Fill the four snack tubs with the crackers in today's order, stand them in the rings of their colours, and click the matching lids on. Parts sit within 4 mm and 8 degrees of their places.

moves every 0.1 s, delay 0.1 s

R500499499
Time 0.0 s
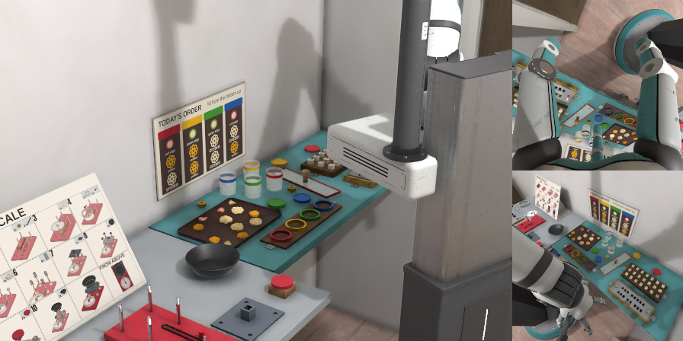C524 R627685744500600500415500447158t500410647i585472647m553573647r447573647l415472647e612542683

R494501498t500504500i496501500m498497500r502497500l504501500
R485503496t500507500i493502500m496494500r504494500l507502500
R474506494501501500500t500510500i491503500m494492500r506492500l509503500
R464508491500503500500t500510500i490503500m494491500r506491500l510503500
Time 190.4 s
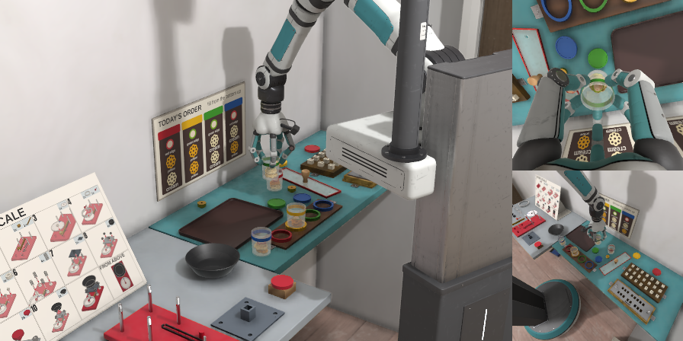C524 R515711743500600500402500520048t500468646i530490646m519526646r481525646l470490646e555568694

R539500464499503499500
R537501466500503499500
R532503470500502500500
R527506475500502500500i495501498l503502499
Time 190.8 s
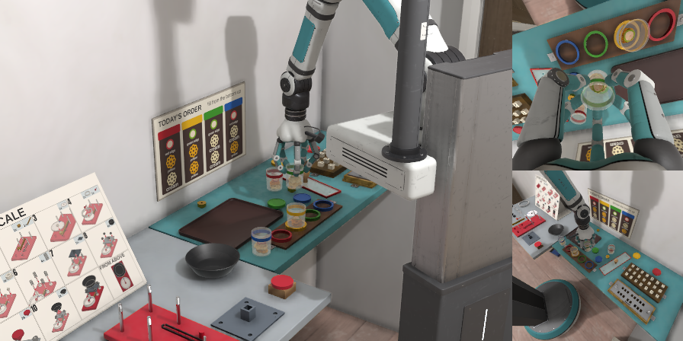C524 R534711726500600500403500525048t500468646i530490646m519526646r481525646l470490646e562557689

R520510482
R514512488
R508513494
R503512497
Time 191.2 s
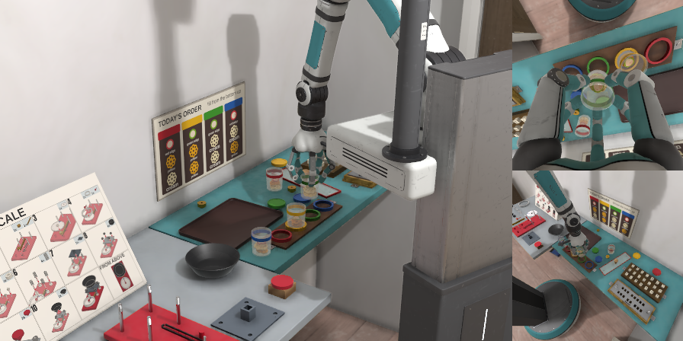C524 R541715719500600500404500526048t500468646i530490646m519526646r481525646l469490646e562557689

R501507499
hold
hold
hold
hold
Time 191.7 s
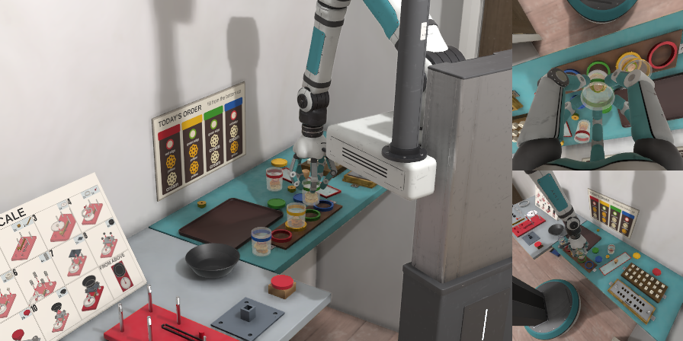C524 R541719719500600500403500526048t500468646i530490646m519526646r481525646l469490646e561560691

R501507500
R501515499
R500519499
R500518499
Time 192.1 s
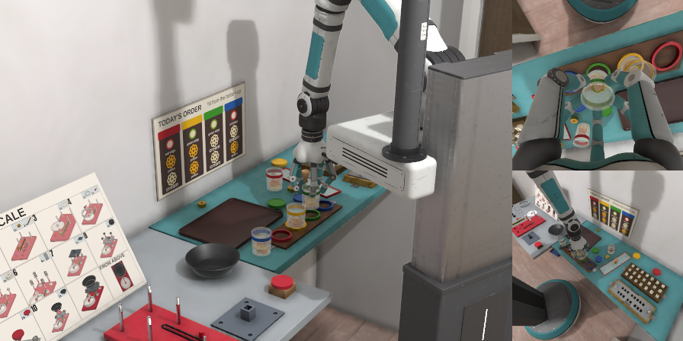C524 R541723719500600500403500526048t500468646i530490646m519526646r481525646l469490646e560563693

R501514500
R502510500
R502505499
hold
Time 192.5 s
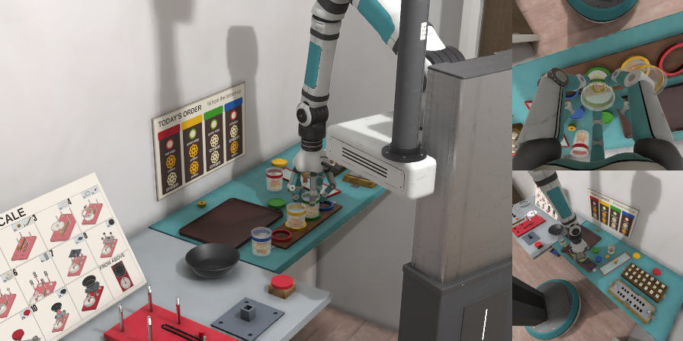C524 R541729719500600500403500526047t500468646i530489646m519526646r481525646l470491646e557568696

Ri495502498m498496498r502497499l504499499
hold
Rt500502500i496502499m498497499r502498500l503499500
R501501500t500501500i499501500m499499500r501499500l501500500
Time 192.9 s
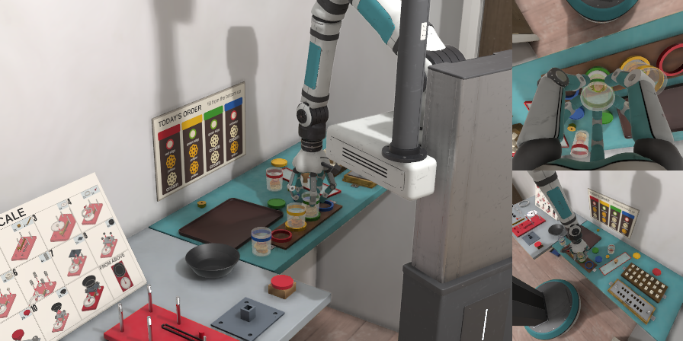C524 R541729719500600500403500526047t500467646i531489646m519525646r481525646l470490646e557568696

R501502500t500500499i501500500m500501500r500501500l500501500
R501502500t500499500m500501500l499501500
Rm500501500r499501500l498500500
Rt500499500i501500500m501501500r499501500
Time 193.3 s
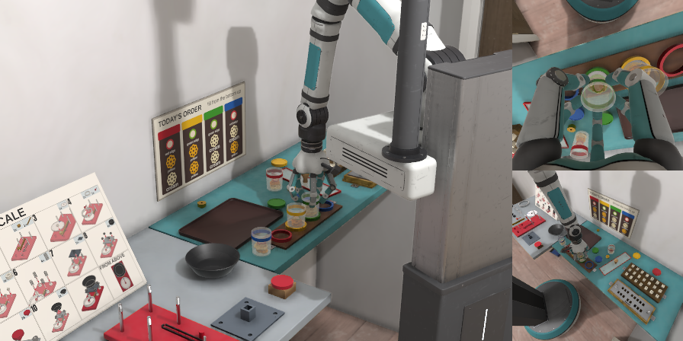C524 R541730719500600500403500526050t500466646i532489646m519527646r481525646l469491646e557569696

R501500500t500497500i503499500m502503500r498503500l496499500
Rr498503500
hold
Rt500499500m502502500r498503500l498499500
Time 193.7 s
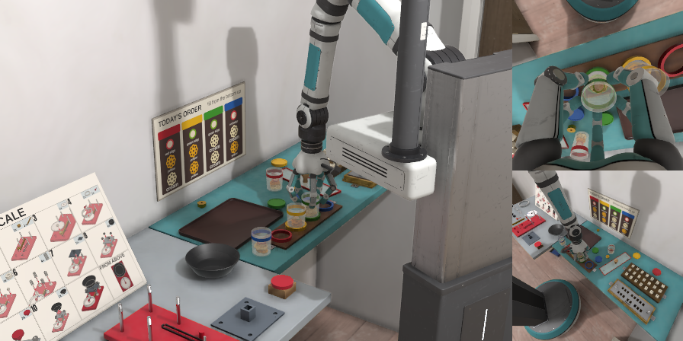C524 R541730719500600500403500526055t500464646i535488646m521529646r479528646l466490646e557569697

Rt500499500i501500500l498498500
Rt500498500i501500500r499502500
Ri501500500r499502500
Rm500501500
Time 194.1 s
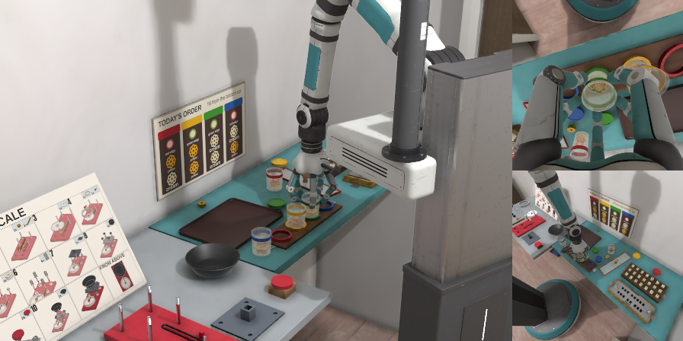C524 R541730719500600500403500526059t500462646i536488646m522530646r478530646l464489646e557569696

Ri501500500
hold
hold
R502497500t500503500i496501500m498497500r502497500l503501500
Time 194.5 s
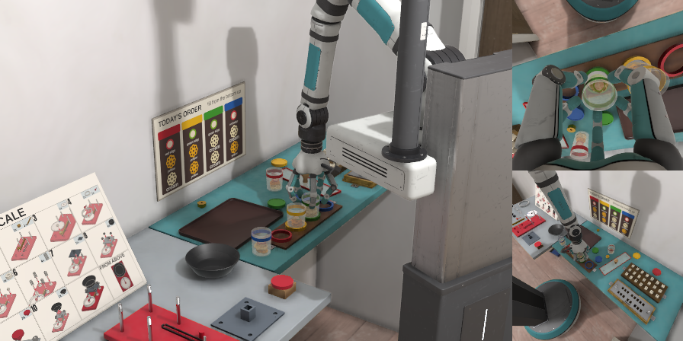C524 R541730719500600500403500526061t500461646i537488646m522531646r477531646l464488646e557569696

R502493500499500500500t500506500r504495500l504501500
R502494500r503497500l504501500
Ri496501500m498497500r503497500l504501500
Rt500504500i496502500m498497500r502497500l504501500
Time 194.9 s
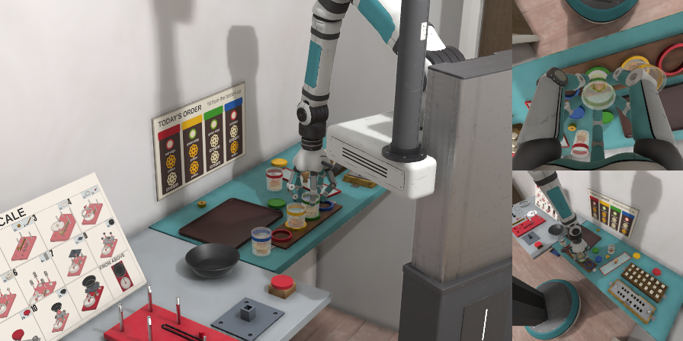C524 R541729719500600499403500526052t500467646i533489646m520528646r480528646l467489646e558568696

R501499500i496502500m498497500r502497500l504501500
Rt500501500i500501500m499499500r500499500l501500500
Rt500502499i495501498m498496498r502496498l504501498
Rt500503499i494502498m497495498r503495498l505502498
hold
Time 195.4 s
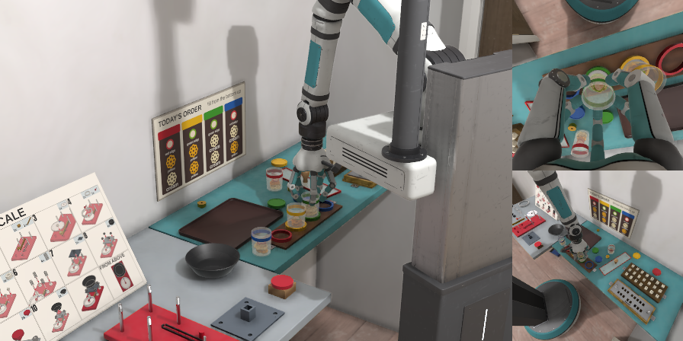C524 R541729719500600499403500526048t500468646i531490646m519527646r481526646l470490646e558568696

Rr503497499
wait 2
R501493500
R501488499
R501485499
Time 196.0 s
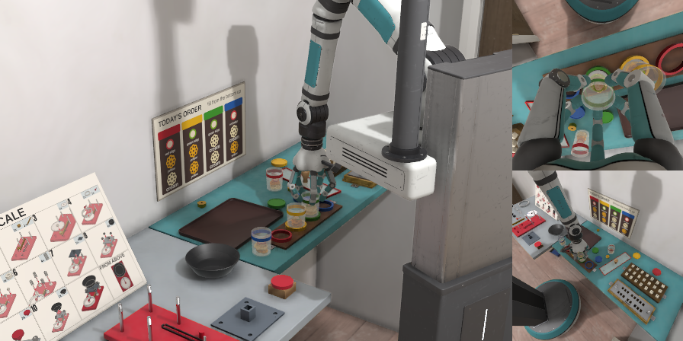C524 R541727719500600499403500526048t500469646i531490646m519527646r481526646l470490646e559566695

R502485499
R501485500
R501487500
R501492500
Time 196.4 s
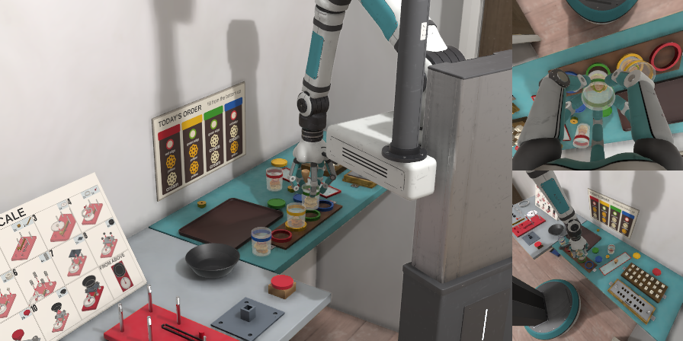C524 R541721719500600500403500526048t500469646i531490646m519527646r481526646l470490646e561561692

hold
hold
hold
hold
R502507499
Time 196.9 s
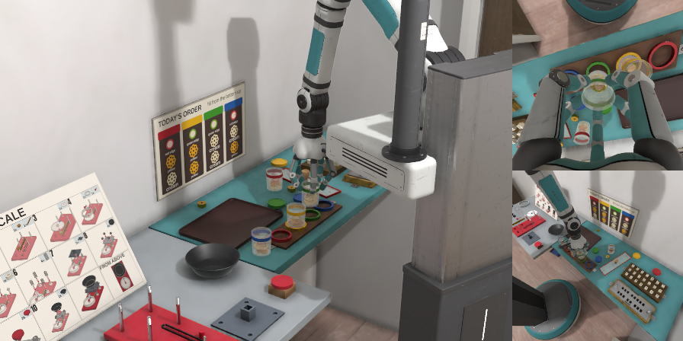C524 R541720719500600499403500526048t500469646i531490646m519527646r481526646l470490646e561561692

R502515499
R501519499
R501518499501500501500
R501514499
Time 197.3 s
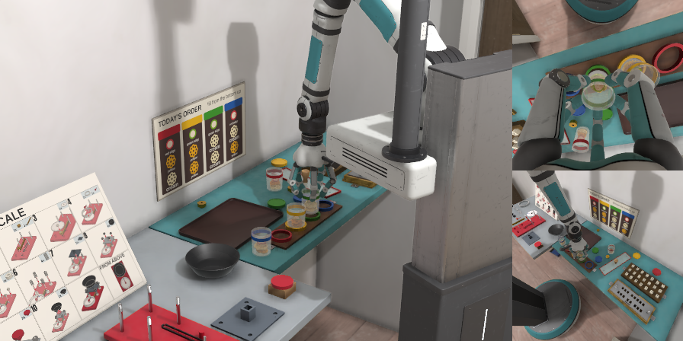C524 R541726719500600499403500526048t500469646i531490646m519527646r481526646l470490646e559565694

R502510499
hold
R501501500
Ri495501498r504497498l504501499
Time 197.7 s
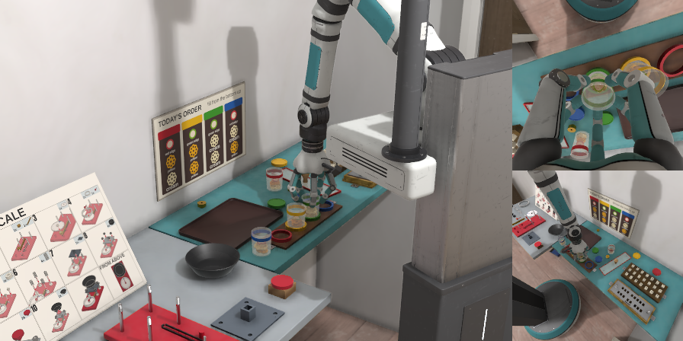C524 R541730719500600500403500526048t500469646i531490646m519527646r481526646l470490646e557569697

hold
R501499499
R501497499
R501494500
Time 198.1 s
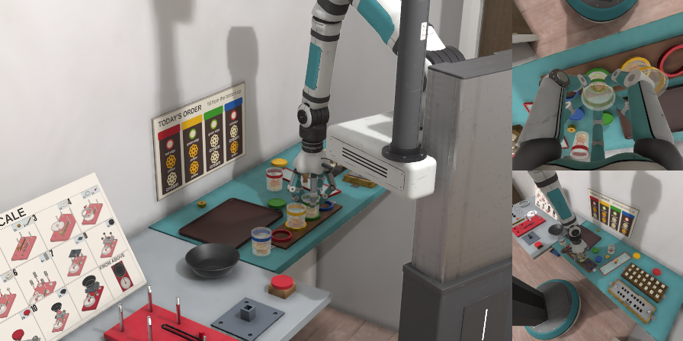C524 R541730718500600500403500526048t500469646i531490646m519526646r482526646l470490646e557569696

hold
R502498501
R501500501
R501501500
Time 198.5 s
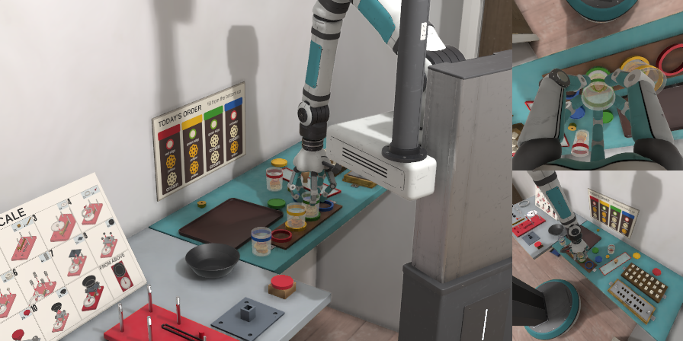C524 R541729719500600500403500526048t500469646i531490646m519526646r482526646l470490646e558568696

R501503500
R501504500
hold
Rt500503498i494503498r501498500l502500499
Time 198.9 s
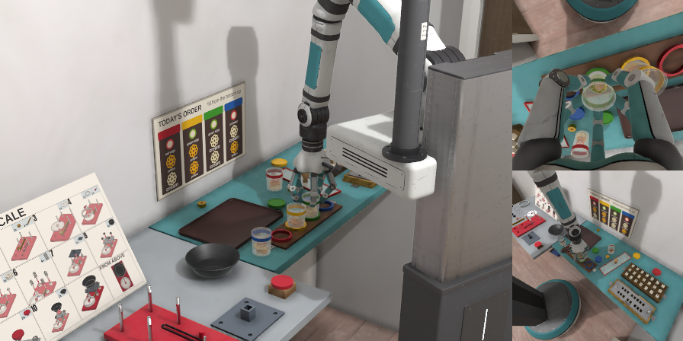C524 R541730718500600500403500526047t500468646i531489646m520526646r483525645l471490646e558569696

hold
hold
R501498501
R501496500
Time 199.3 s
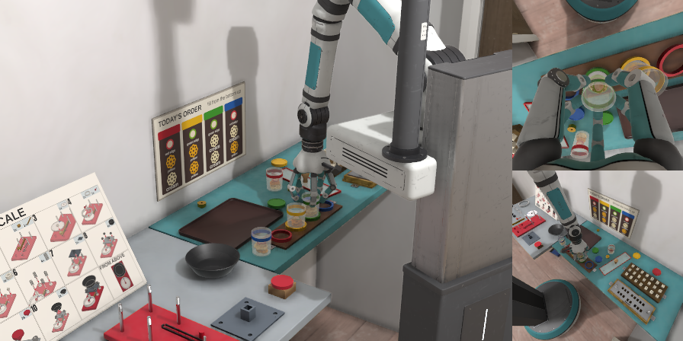C524 R541729719500600500403500526048t500468645i531490646m519526646r482526646l471490646e558569696

R501496499
hold
R502500499
R502502499
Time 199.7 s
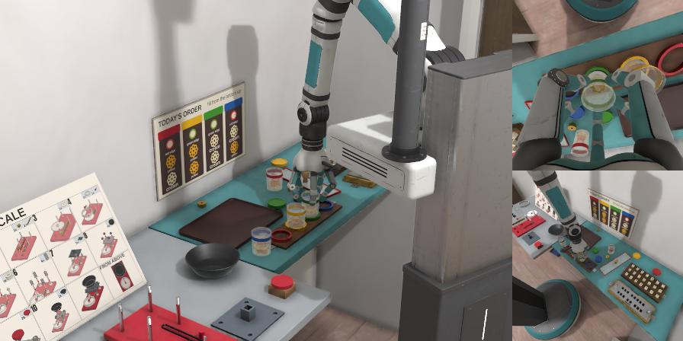C524 R541729719500600500403500526048t500469645i531490646m519527646r481526646l470490646e558568696

R501503499
R501503500i494502498r503497498
hold
hold
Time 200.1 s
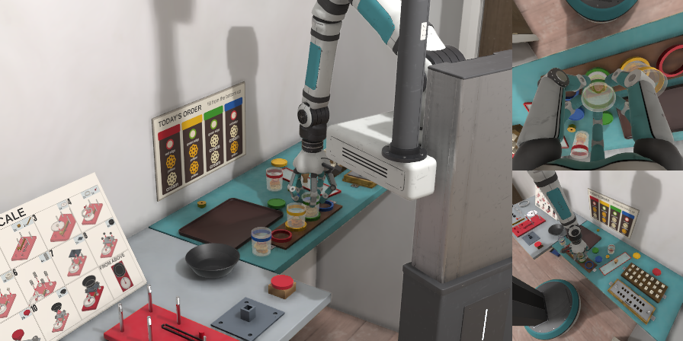C524 R541730718500600500403500526047t500469645i531490646m519527646r482525646l471490646e557569696

hold
R501498500
R501495500
R501495499
R501497498
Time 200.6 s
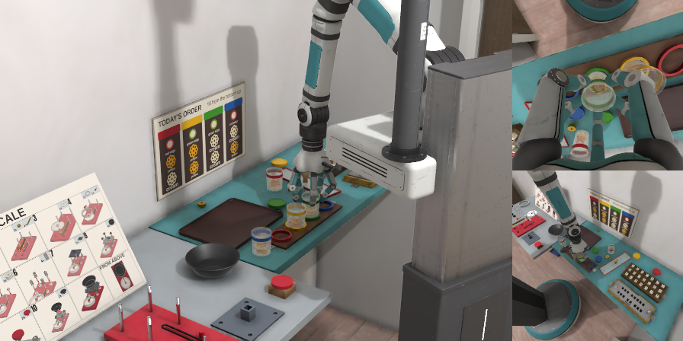C524 R541729718500600500403500526048t500469645i531490646m519527646r482526646l470490646e558568696

R501500499
R501502500
R501503500
R501503499
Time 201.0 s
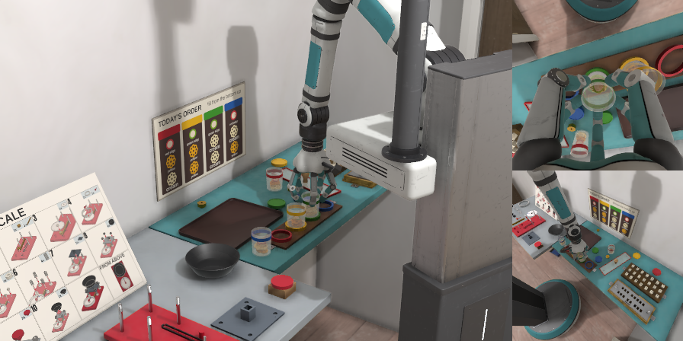C524 R541729718500600500403500526048t500469645i531490646m519527646r482526646l470490646e558568696

hold
Ri494501498m498495498r503498499l502502499
R502499500
hold
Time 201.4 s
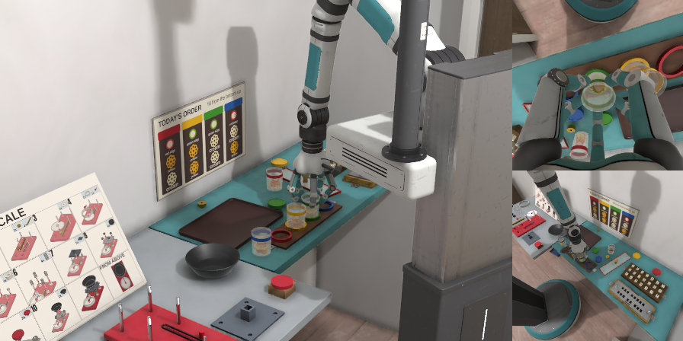C524 R541730718500600500403500526047t500469645i531490646m519526646r482526646l470490646e557569696

hold
hold
R501501500t500501500i497501499m499498499r501499500l501500500
R501502500t500499500i499500500m499500500r500499500l501500500
R501502499i501500500m500501500r500501500l499500500
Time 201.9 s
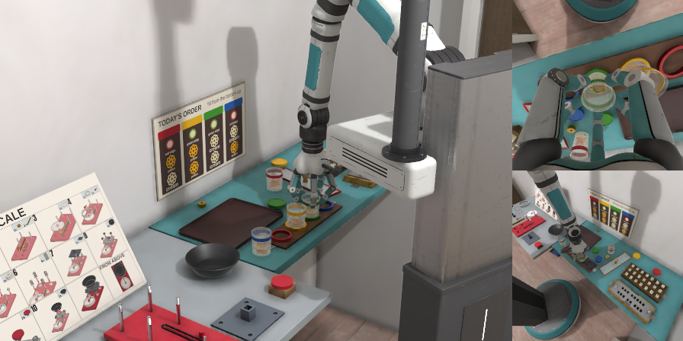C524 R541730718500600500403500526048t500468646i531489646m519527646r481526646l470490646e557569697

Rt500499500m501501500r500501500
Rt500499500i502500500r500501500l499500500
Rt500498500i502499500m501501500r499501500l499499500
Rt500497500i503499500m502502500r498503500l497499500
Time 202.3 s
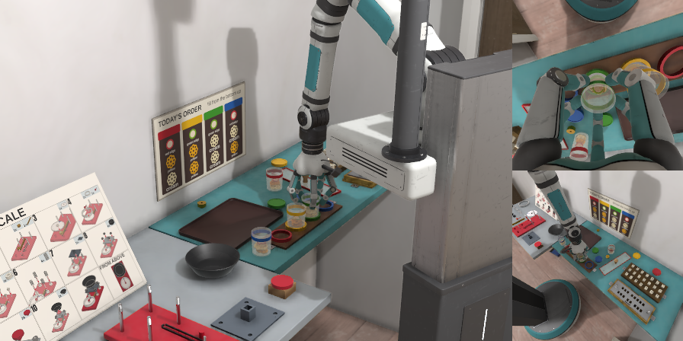C524 R541731718500600500403500526051t500467646i532489646m520528646r481527646l469490646e557570697

R501499500i503499500
Rt500498500i503499500l497499500
Rt500498500m501502500r498501500l497499500
Rt500498500i502500500r498501500
Rt500498501m501501501
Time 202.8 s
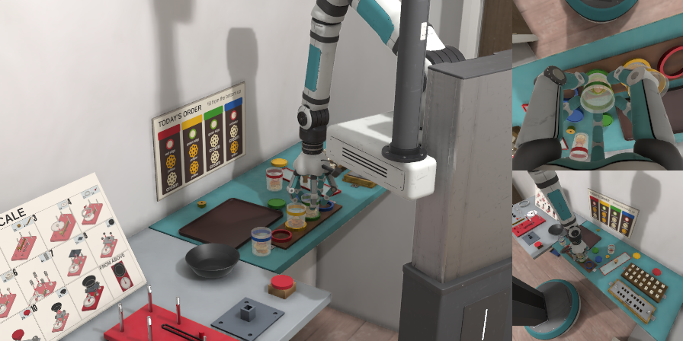C524 R541731718500600500403500526058t500463646i536488646m522530646r479530646l465489646e557570697

Rm501501501
Rt500499501
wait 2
R501493501l499500501
R500483503
R495478513500499499500
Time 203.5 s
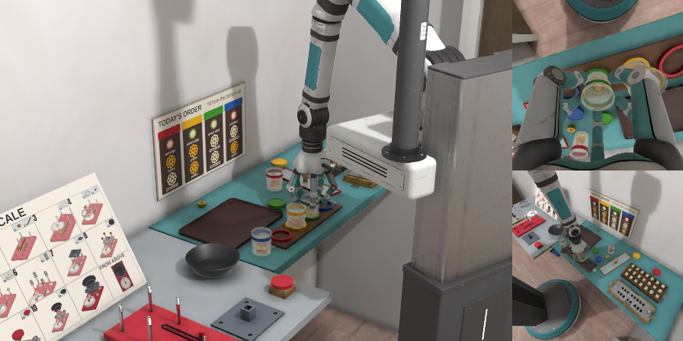C524 R541728719500600500403500526061t500461647i537488646m523531647r477531646l463488647e558567695

R489478527500498499500
R483483539500497500500
R480489545500496501500
R480494546500495500500
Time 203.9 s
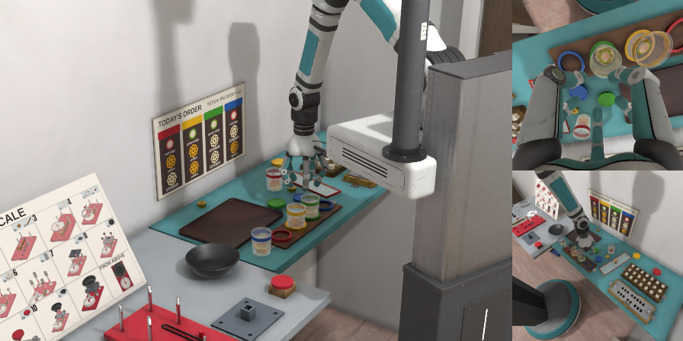C524 R535721731500600500403500523061t500461647i537488646m523531647r477531646l463488647e560565695

R480495546500495500500
R479495546500496500500
R479495546500496500500
R480496545501496501500
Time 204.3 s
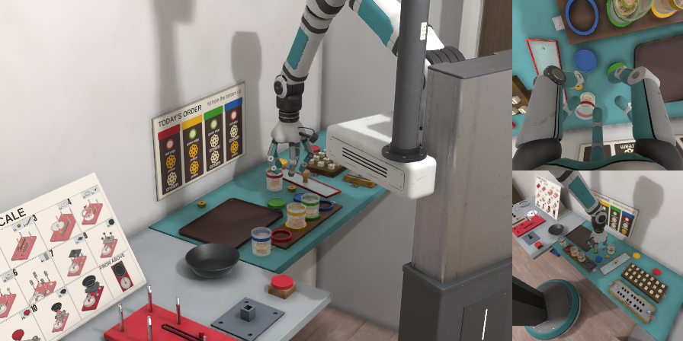C524 R525719752501600499401501516061t500462647i537488646m523531647r477531646l463488647e559573700

R482496543501497501500
R486496534
R490497523
R495498513
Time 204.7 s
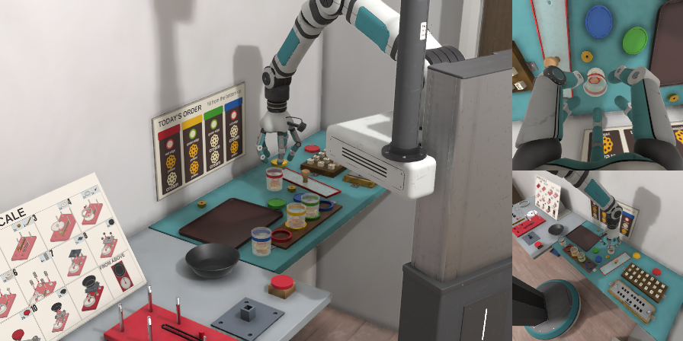C524 R518718769500600500401500512061t500462647i537488646m523531647r477531646l463488647e557584706

hold
R501499500
hold
hold
R501510500
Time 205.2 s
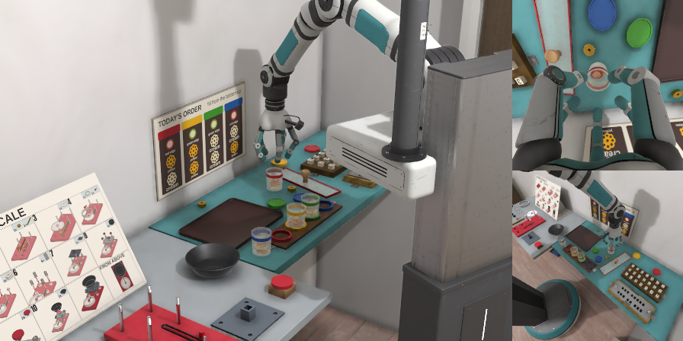C524 R517717771500600500401500512061t500462647i537488646m523531647r477531646l463488647e557587707

R501520500
R501525499
R501525499
R502520499
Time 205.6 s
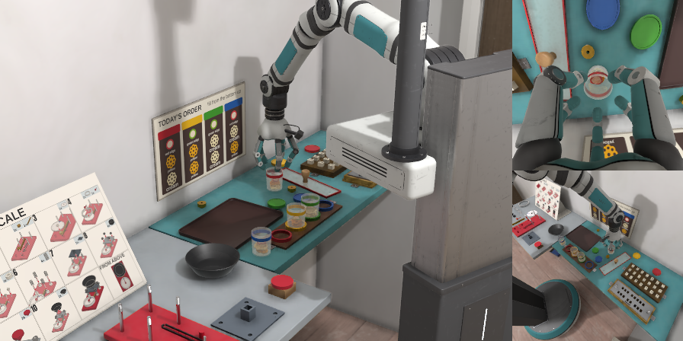C524 R517728771500600500401500512061t500462647i537488646m523531647r477531646l463488647e556594709

R502513500
R501506500
hold
hold
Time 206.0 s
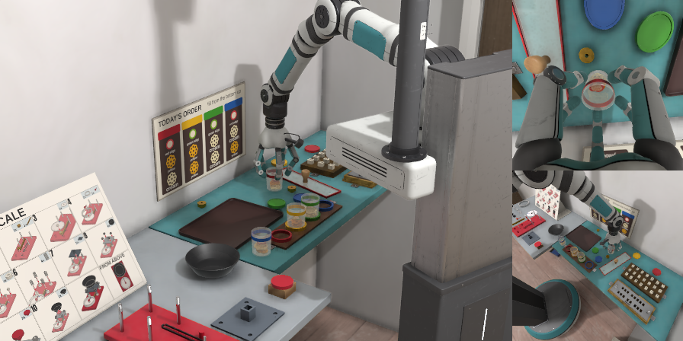C524 R517732771500600500401500512061t500462647i537488646m523531647r477531646l463488647e555598709

hold
Rt500504500i497501501m498497500r502498501l504501500
Rt500505500i496501501m497495500r503497501l506501500
Rt500505500i496501500r503496500
Rt500505500i494502500m497495500r503495500l506502500
Rt500502500i496501499m498497499r502497499l504501499
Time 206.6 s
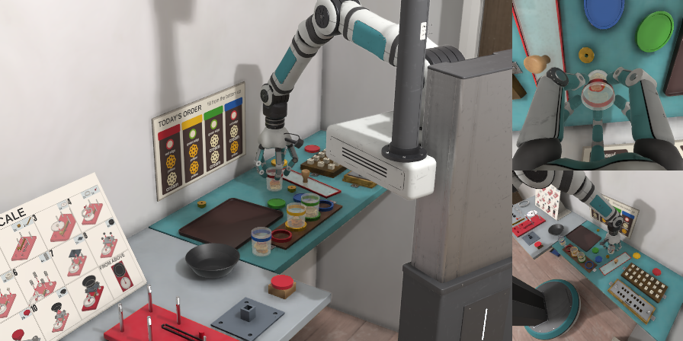C524 R517732771500600500401500512053t500466647i534489647m520528647r480528647l467489647e555598709

Rt500505498i493503497m496494497r504494497l507502497
hold
Ri495502498r503496498l505502498
hold
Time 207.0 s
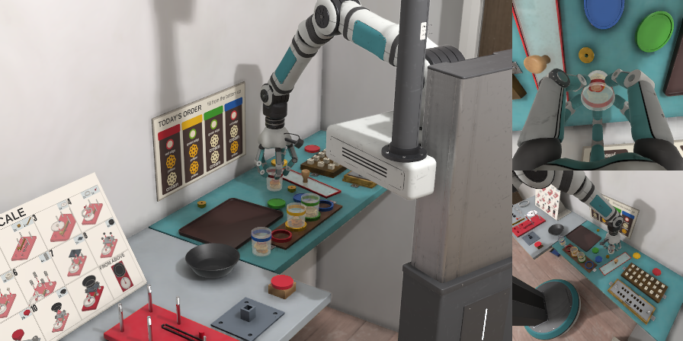C524 R517732771500600500401500512048t500468646i530490646m519526646r481526646l470490646e555598709

hold
R501492500
R501484500500499500500
R501477499500498500500
R501472498500497500500
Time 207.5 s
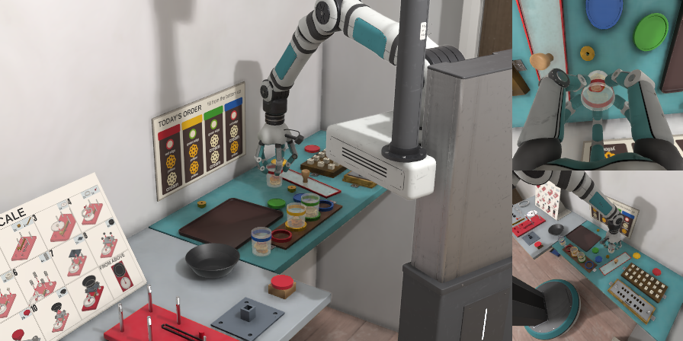C524 R517726771500600500401500511048t500468646i530490646m519526646r481526646l470490646e556593708

R501468494500496500500
R502467490500496500500
R502471483500495500500
R502476476499495500500
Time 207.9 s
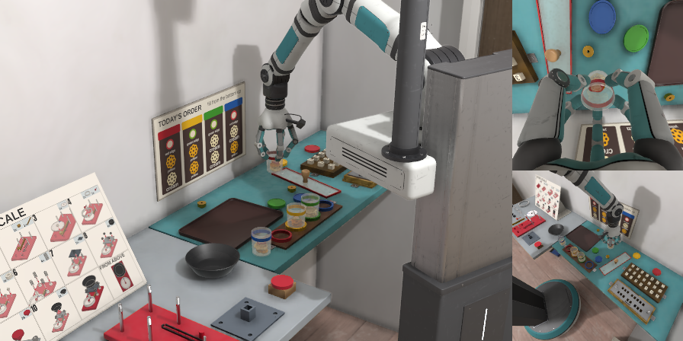C524 R517714768500600501400500506048t500468646i530490646m519526646r481526646l470490646e557584705

R502482466499495500500
R502488458500495500500
R503494451500495500500
R503498448500495500500
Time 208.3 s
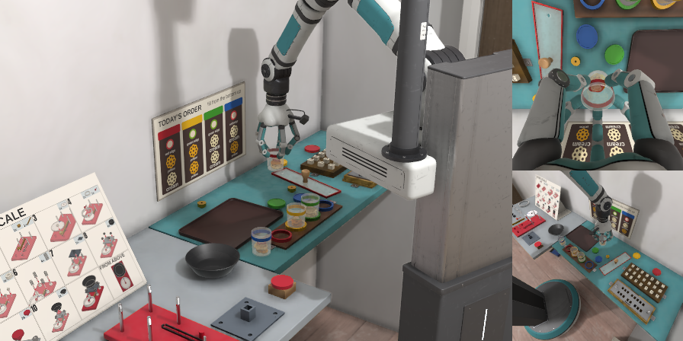C524 R517708749500600501400500497048t500468646i530490646m519526646r481526646l470490646e557567695

R503499447499495500500
R503499447499495500500
R503499447499495500500
R503499446500496500500
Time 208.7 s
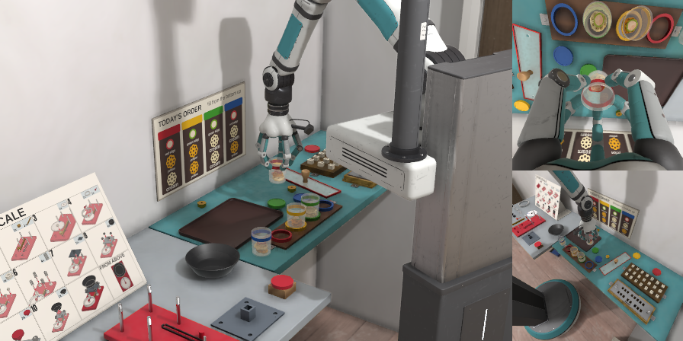C524 R518708726500600500401500489048t500468646i530490646m519526646r481526646l470490646e555559685

R503499446500496500500
R503500447499495500500
R503501450499495500500
R503503454499495500500
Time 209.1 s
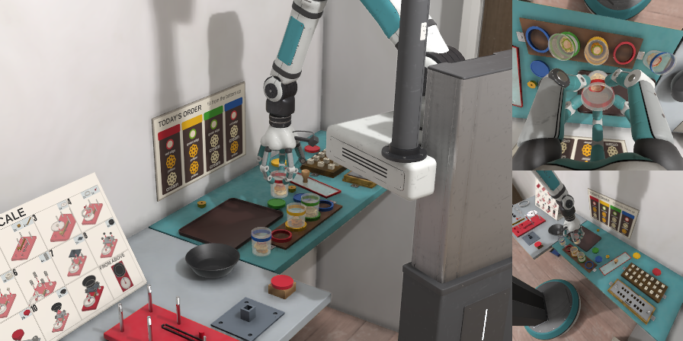C524 R519708705500600500401500483048t500468646i530490646m519526646r481526646l470490646e554554677

R503507462499496500500
R502511470500497500500
R502516480500498500500
R502518488
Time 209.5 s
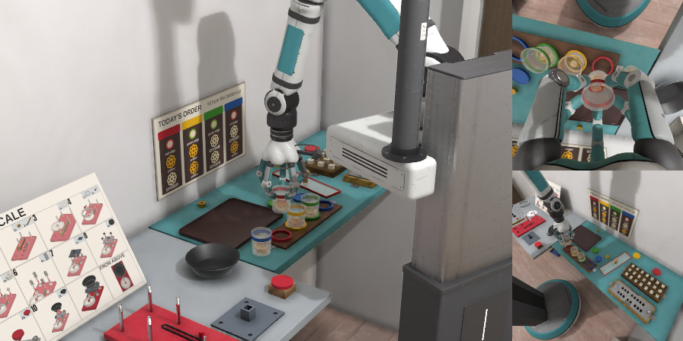C524 R519713689500600501403500477048t500468646i530490646m519526646r481526646l470490646e548554670

R501516494
R501512498
R502506500
hold
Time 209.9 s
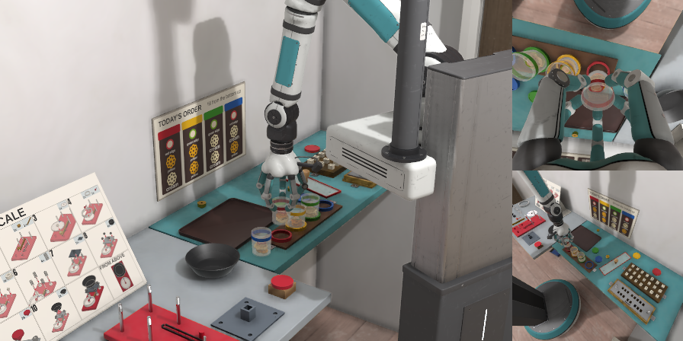C524 R520719688501600500403501477048t500468646i530490646m519526646r481526646l470490646e545558672

R501499500
hold
hold
R501507499
R501515499
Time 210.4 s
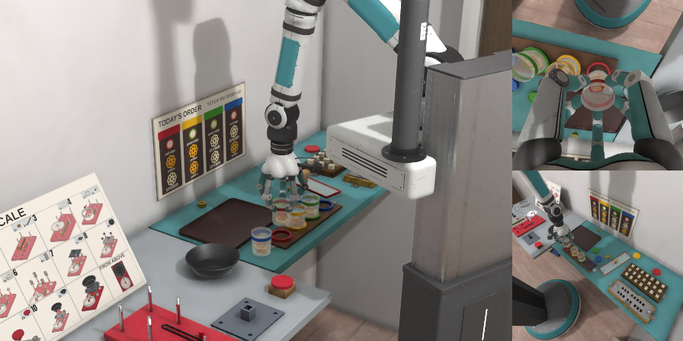C524 R519719688500600500403500477048t500468646i530490646m519526646r481526646l470490646e544559672

R501518499
R500517500
R501514499
R502510499
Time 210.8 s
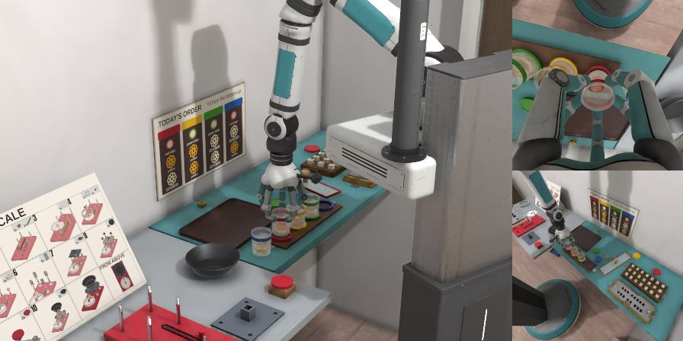C524 R519728687500600500403500477048t500468646i530490646m519526646r481526646l470490646e539566675

R502505500
hold
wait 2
R501500499t500502499i497500499m498498499r502498499l502501499
R501502500t500499500i499500500m500499500r500499500l501500500
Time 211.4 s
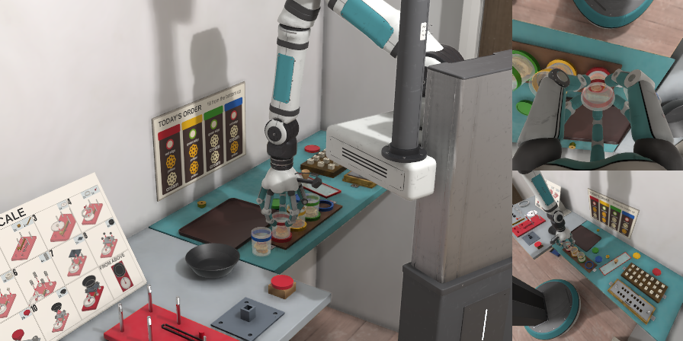C524 R519729688500600500403500477048t500468646i530490646m519526646r481526646l470490646e539567675

Ri501500500m500501500r500501500l499500500
R501500500t500499500m501501500r499501500
Rt500499500i501500500r499501500l499500500
Rt500499500i502500500m501501500r499501500l498500500
Rt500496500i505499500m503504500r497504500l495498500
